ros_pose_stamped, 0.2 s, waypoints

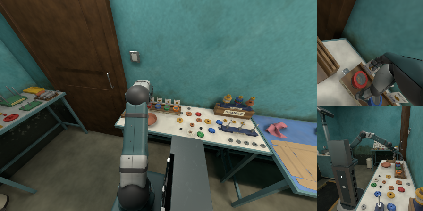R 191 -678 899, 0 -2 -100, 17 -99 2, 79, tips 15 -4 124, 21 92 126, 4 89 126. Base. Head -79 39. Camera -44 88 1497, 14 -76 -63, -98 -19 0
pose: {position: {x: 0.1914, y: -0.6779, z: 0.8987}, orientation: {x: 0.996, y: 0.084, z: 0.002, w: 0.010}}
gripper: {position: 0.0795}
thumb: {thumb_x: 0.0155, thumb_y: -0.0044, thumb_z: 0.1236}
index: {index_x: 0.0210, index_y: 0.0917, index_z: 0.1256}
middle: {middle_x: 0.0038, middle_y: 0.0885, middle_z: 0.1260}
base: {forward: 0.0000, left: 0.0000, turn_left: 0.000}
head: {pan: -1.385, tilt: 0.685}

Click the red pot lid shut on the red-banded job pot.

pose: {position: {x: 0.1859, y: -0.6484, z: 0.9287}, orientation: {x: 0.996, y: 0.088, z: 0.000, w: 0.009}}
gripper: {position: 0.0782}
thumb: {thumb_x: 0.0155, thumb_y: 0.0006, thumb_z: 0.1246}
index: {index_x: 0.0210, index_y: 0.0935, index_z: 0.1254}
middle: {middle_x: 0.0039, middle_y: 0.0931, middle_z: 0.1256}
base: {forward: 0.0008, left: 0.0000, turn_left: 0.000}
head: {pan: -1.370, tilt: 0.687}
